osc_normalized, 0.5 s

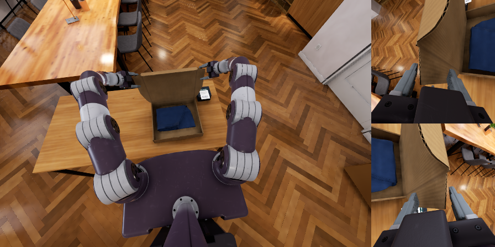R 701 -224 358, 50 58 -64, 78 1 62, 66. L 697 218 355, 51 -56 -65, -79 -1 -61, 64. Base. Camera 9 -9 1004, 45 -7 -89, -14 -99 0

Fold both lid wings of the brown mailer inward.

[-0.219, 0.015, -0.069, 0.135, 0.079, 0.105, -0.20, -0.220, -0.027, -0.068, -0.139, 0.081, -0.106, -0.15, 0.000, 0.000, 0.000]
